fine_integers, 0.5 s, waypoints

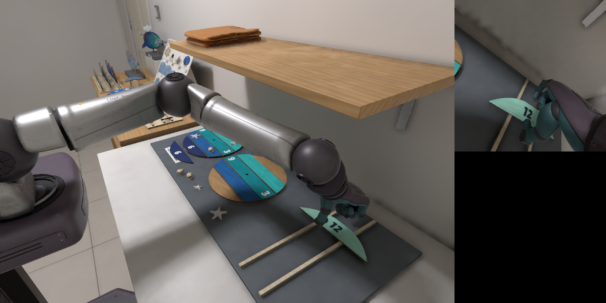R 639 -287 40, 0 0 -100, 100 0 0, 31, tips 16 15 107, 16 79 108, 6 44 74, -10 40 66, -21 39 59. Base. Camera 224 -547 492, 41 75 -52, 86 -50 -4
63853,-28664,4038,-22165,-22211,-4,3128,1563,1492,10745,1581,7882,10796,643,4357,7446,-990,4013,6596,-2140,3921,5942,0,0,0

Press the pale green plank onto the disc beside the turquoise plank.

63849,-30165,3564,-22221,-22230,-16,3094,1620,1523,10752,1585,7888,10791,642,4358,7457,-1026,4006,6508,-2062,3889,5920,6,-90,-1
